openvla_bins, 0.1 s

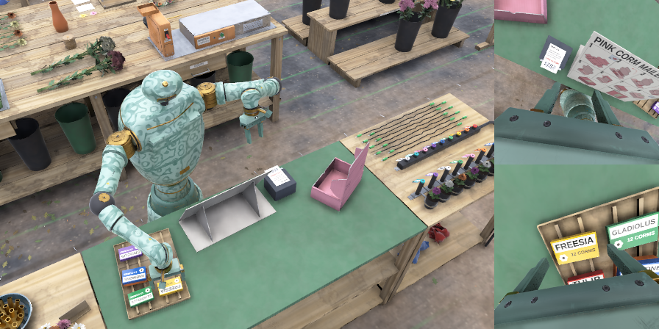R -316 469 1705, 0 68 74, -95 23 -21, 110. L 35 -119 1873, 12 83 55, -73 44 -52, 60. Base. Camera 1632, -1 -68 -73

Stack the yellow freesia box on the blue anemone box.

127 133 134 128 128 128 254 128 128 128 128 128 128 140 128 128 128
